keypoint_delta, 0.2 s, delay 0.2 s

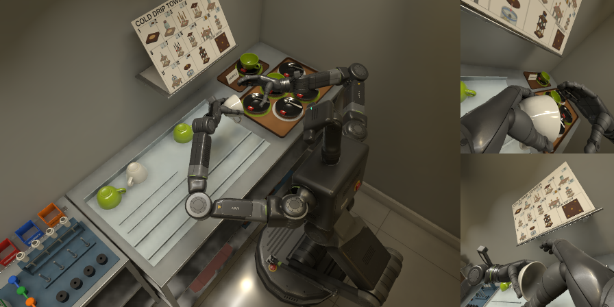R 86 978 1003, -75 27 -60, -66 -29 70, 96, tips 15 -21 118, 21 114 119, 4 115 120, -13 116 117, -27 109 99. L 24 1031 981, 86 32 39, 47 -21 -86, 87, tips 14 4 125, 21 -98 125, 4 -97 125, -12 -92 122, -28 -93 108. Base. Camera 1284, 0 81 58, 100 0 0

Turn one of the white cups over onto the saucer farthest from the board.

R500501500t500500500i500500501m500500500r500500500l499503497 L510502477495429546504447509t502474502i499521502m501511499r500500500l500500500
